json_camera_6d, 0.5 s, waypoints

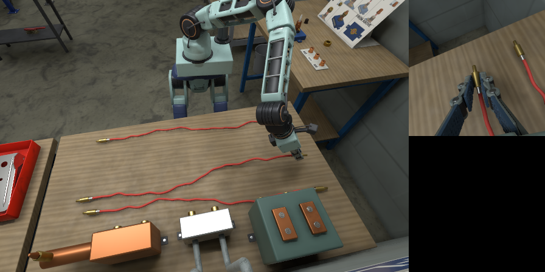R 347 64 756, 57 45 68, 4 82 -57, 15. Base. Camera 1592, -2 -57 -82
{"arm": {"position": [0.347, 0.064, 0.756], "rotation": [0.819, -0.354, -0.452, 0.038, 0.820, -0.572], "gripper": 0.015}, "base": [0.000, 0.000, 0.000]}

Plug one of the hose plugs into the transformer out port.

{"arm": {"position": [0.313, 0.056, 0.722], "rotation": [0.781, -0.116, -0.614, -0.308, 0.784, -0.540], "gripper": 0.000}, "base": [0.000, 0.000, 0.000]}
